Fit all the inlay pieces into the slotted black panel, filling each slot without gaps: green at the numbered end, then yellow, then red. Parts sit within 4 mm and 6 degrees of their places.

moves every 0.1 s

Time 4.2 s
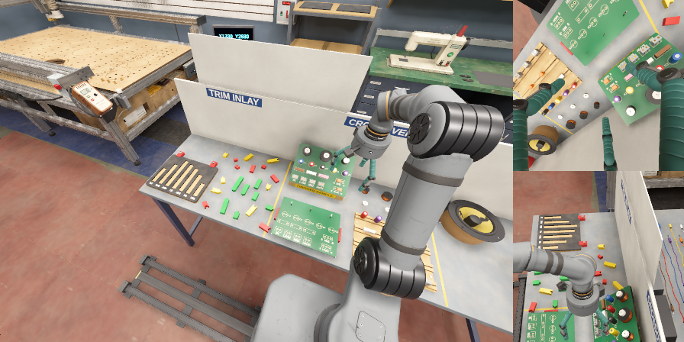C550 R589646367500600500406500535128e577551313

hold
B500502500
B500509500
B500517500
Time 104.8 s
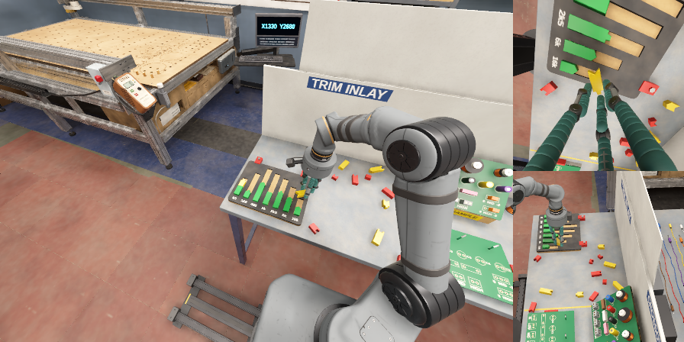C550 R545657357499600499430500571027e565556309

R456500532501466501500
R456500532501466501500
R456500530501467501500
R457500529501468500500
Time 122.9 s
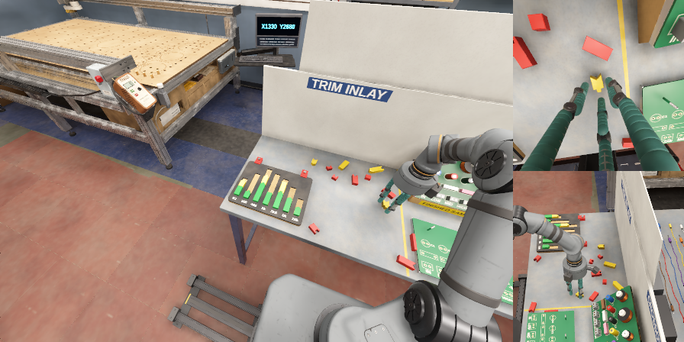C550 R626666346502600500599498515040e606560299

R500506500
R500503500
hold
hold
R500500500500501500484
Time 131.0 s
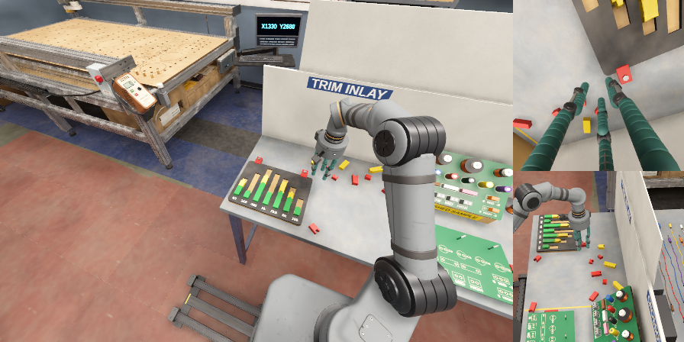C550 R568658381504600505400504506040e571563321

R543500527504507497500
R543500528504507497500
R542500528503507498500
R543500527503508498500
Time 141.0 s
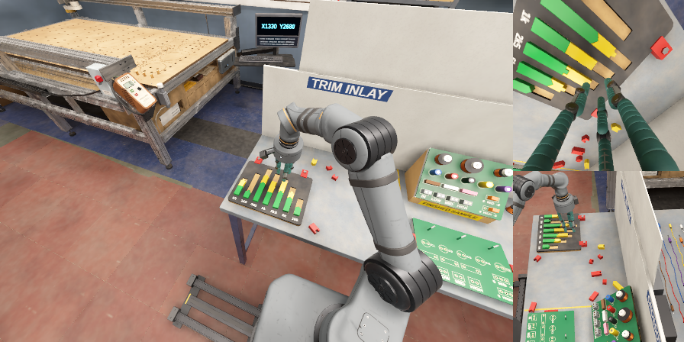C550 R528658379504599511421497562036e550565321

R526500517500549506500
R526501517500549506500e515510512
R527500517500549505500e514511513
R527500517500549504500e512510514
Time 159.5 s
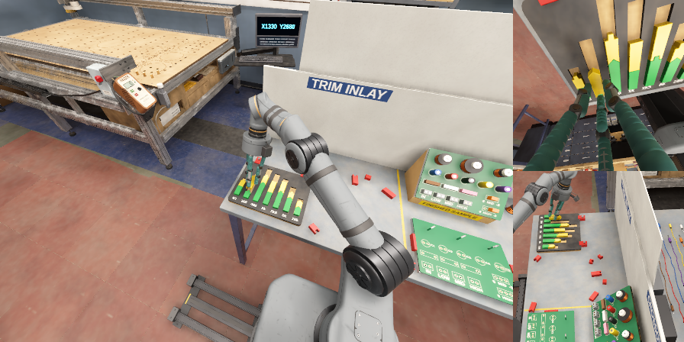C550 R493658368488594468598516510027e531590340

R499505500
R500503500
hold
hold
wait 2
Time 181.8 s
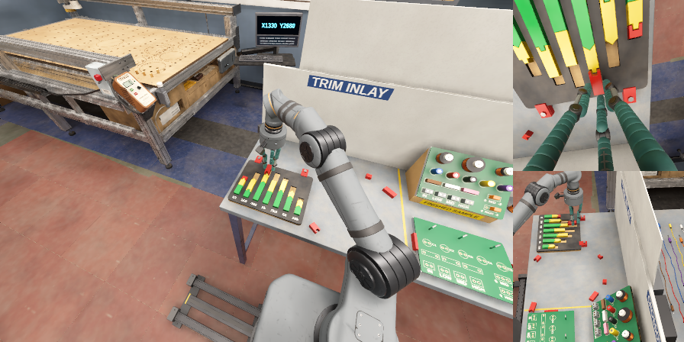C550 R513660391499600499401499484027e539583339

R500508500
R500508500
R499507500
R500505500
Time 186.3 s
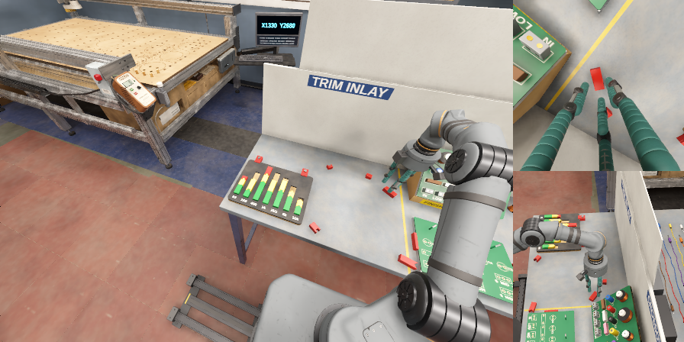C550 R635660365500600500453500412040e611573312

hold
hold
R499501500
R499503500
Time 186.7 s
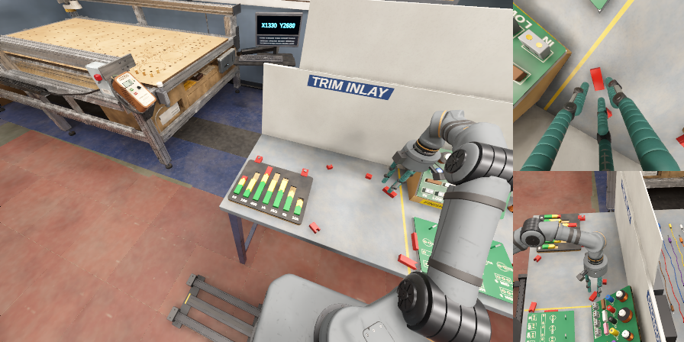C550 R635660365500600500454500411040e611573312

R499507500
R499511500
R500511500
R500509500
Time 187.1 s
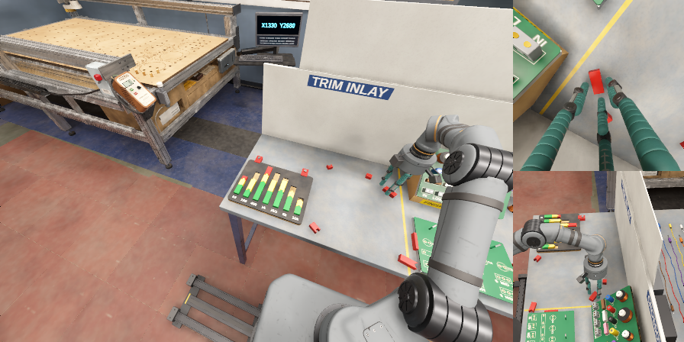C550 R635664365500600500454500411040e611575313

R500505501
R500503501
hold
R500500500
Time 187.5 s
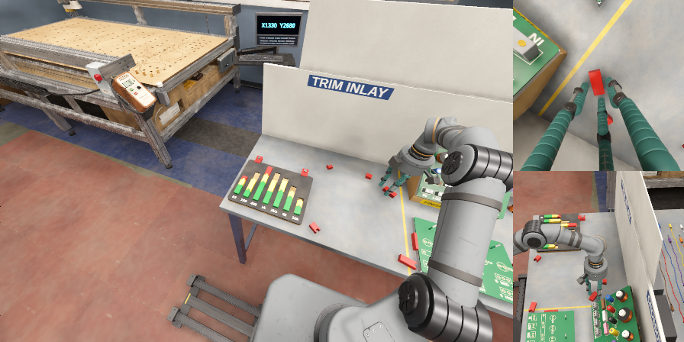C550 R635666365500600500454500411040e612576313

R500499500500500500484
hold
R500500500
hold
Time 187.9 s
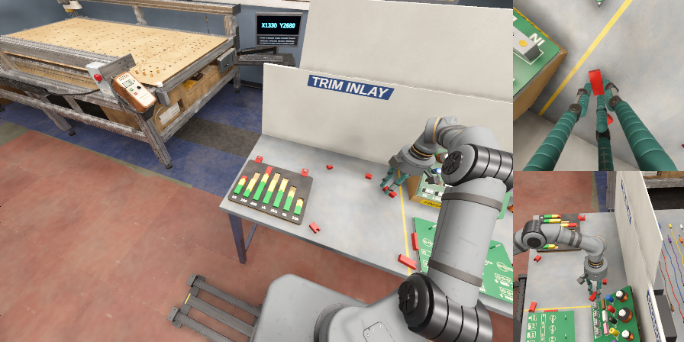C550 R635665365500600500454500411027e612576313

hold
R500498500
R500494500
R500488500
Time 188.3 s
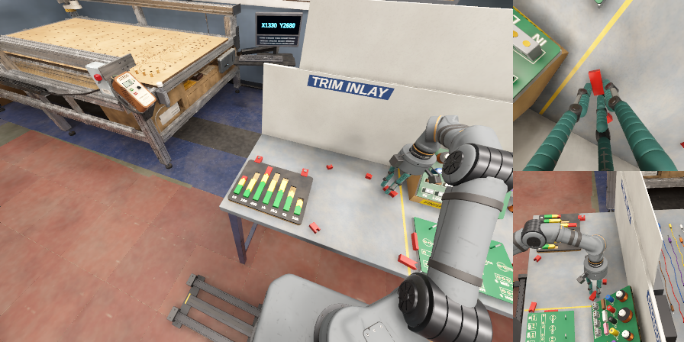C550 R634664365500600500454500411027e611575313

R500484500
R500486500
R500492500
R500497500
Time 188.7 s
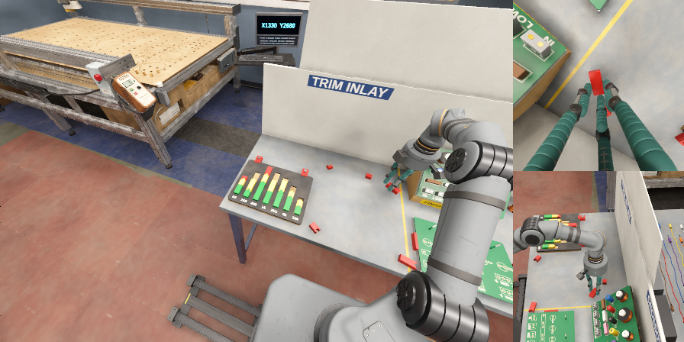C550 R634659365500600500454500411027e611573313

R500499500
hold
hold
R496498500500501500500
R490496501500502500500e496500497
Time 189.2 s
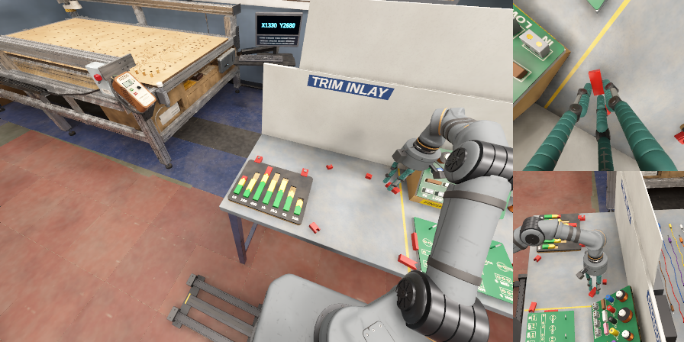C550 R633658365500600500453500412027e610572312

R478493504500505500500e489496498
R465492506500509500500e482492501
R455494508500510500500
R451497509500511500500
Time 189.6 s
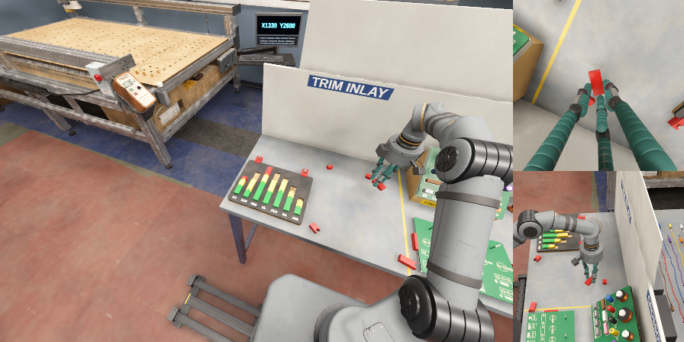C550 R617655368500600500442500419027e603570312

R450499509500512501500
R449500509499512501500
R449500509499512501500
R450500509500511501500
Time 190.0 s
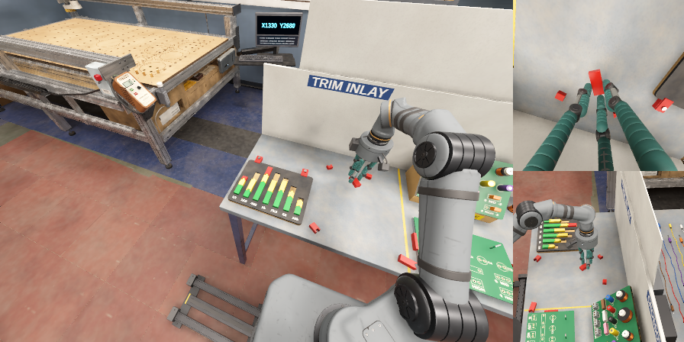C550 R595655372500600499428499431027e592567315

R450500508500511500500
R450500508500512500500
R449500508500512501500e475503507
R450500508500512501500e475504508
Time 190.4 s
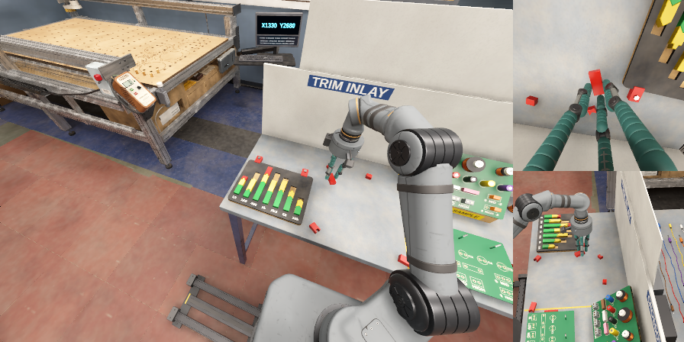C550 R572655376499600499417499445027e580567318

R451499508500512500500e473505510
R450500509500512500500e473506508
R449501508500511501500
R450500508501511501500
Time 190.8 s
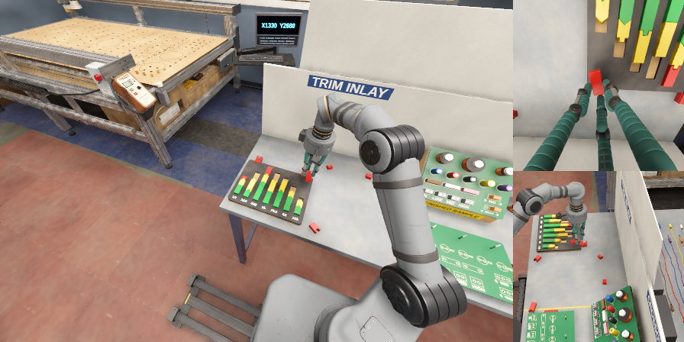C550 R550655379499600499408499461027e568570323

R450500508501512500500
R450500508500512500500
R454500508500511500500
R460501507500509501500
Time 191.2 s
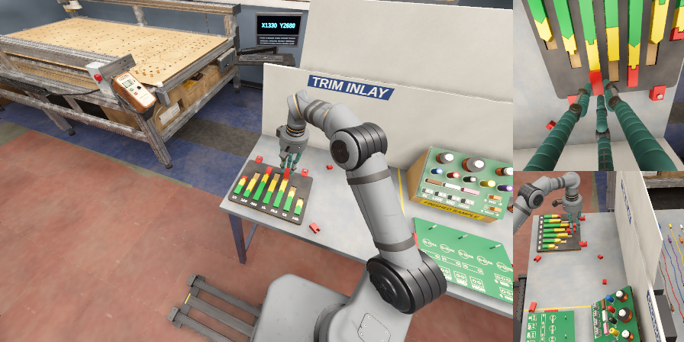C550 R529655382500600499403500477027e554573328

R471502505501507501500
R481504503501505501500
R490505501
R496505501
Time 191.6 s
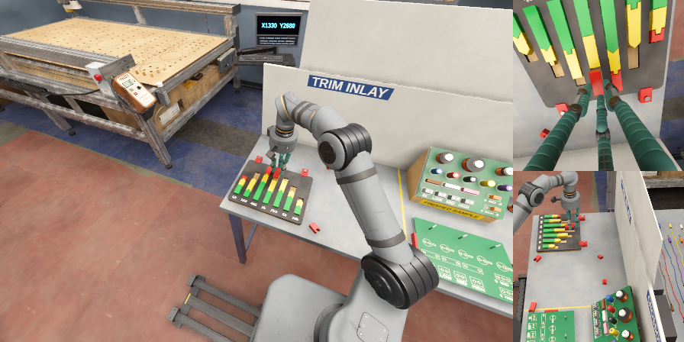C550 R521657384499600500401499483027e548575330

R499504500500500500500
R500503500
hold
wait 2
R500500500
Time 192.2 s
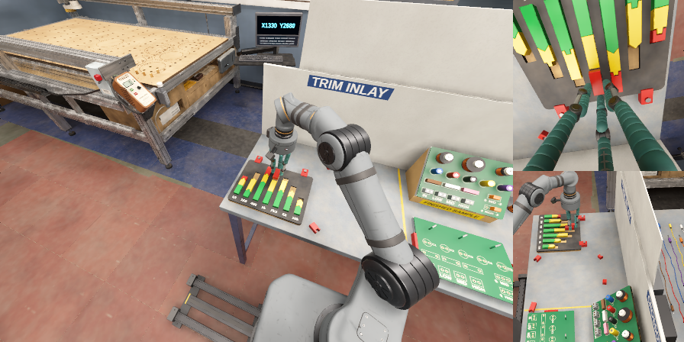C550 R521658384499600500401499484027e548576331

R500501500499500500500
R500503500
R499505500
R499507500
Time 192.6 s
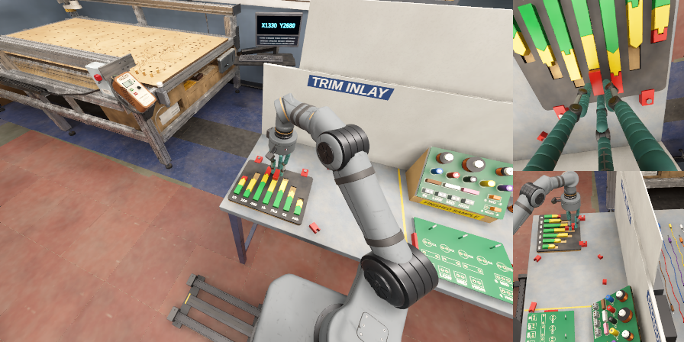C550 R521660383499600499401499484027e547577331

R500509500
R501509500
R501507500
R500504500
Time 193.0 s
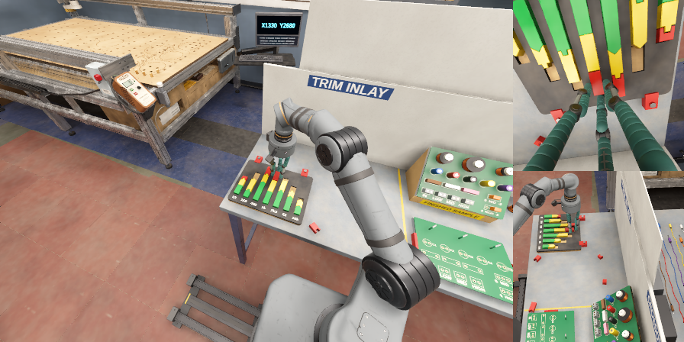C550 R521663384499600499401499484027e547578332

Re501506500
hold
hold
hold
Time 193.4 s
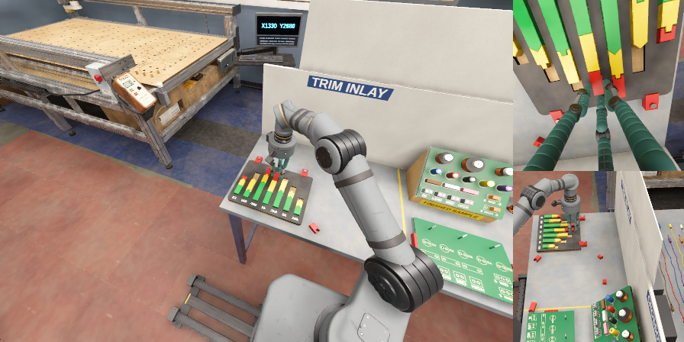C550 R521664384499600499401499484027e548580332

R500500500500500500510
R500500500500500500505
hold
hold
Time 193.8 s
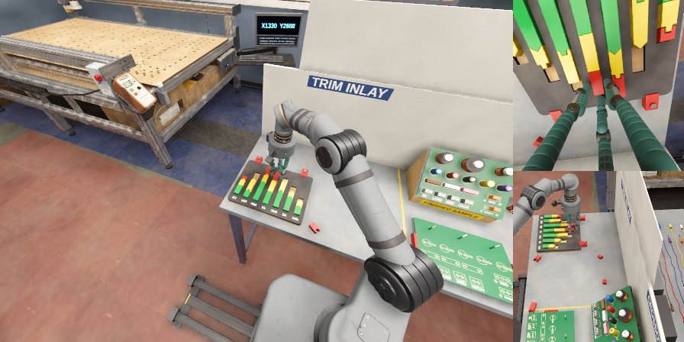C550 R521664384499600499401499484032e548580332

hold
hold
R500496500
R500491500
R501487500
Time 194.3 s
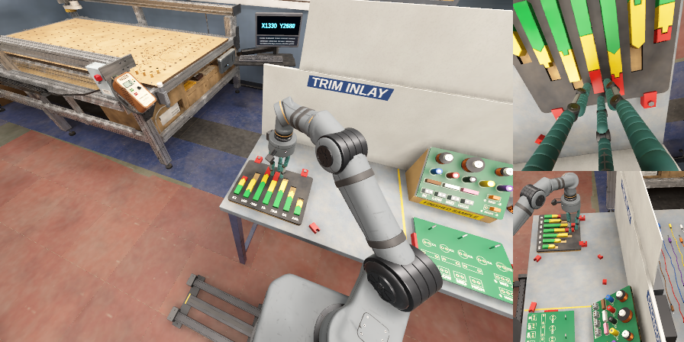C550 R521661384499600499401499484032e548579331

R504485500
R514489500
R527495500500501500508
R541499501500502500500
